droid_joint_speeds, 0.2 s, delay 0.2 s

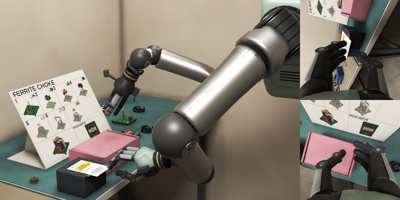R joints 40 5 -13 76 -65 -75 155, 719 -102 1006, 49 11 -87, 24 -97 1, 19, tips 0 -20 144, 23 17 147, 0 17 147, -23 17 147. L joints 45 46 -117 110 74 -45 51, 533 196 929, 93 -5 -36, -36 -12 -93, 17, tips 0 18 145, 23 -17 147, 0 -17 147, -23 -17 147. Torso joints 853. Base. Camera -77 1341 1530, 39 -88 -28, -92 -40 0

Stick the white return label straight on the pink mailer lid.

[0.00, 0.00, 0.00, 0.00, 0.00, 0.00, 0.00, 0.84, 0.000, 0.000, 0.000, 0.000, 0.000, 0.000, 0.000, 0.000, 0.000, 0.000, 0.000, 0.000, -0.05, 0.07, 0.05, -0.01, -0.05, 0.11, -0.11, 0.86, 0.000, 0.000, 0.000, 0.000, 0.000, 0.000, 0.000, 0.000, 0.000, 0.000, 0.000, 0.000, -0.002, 0.000, 0.000, 0.00]
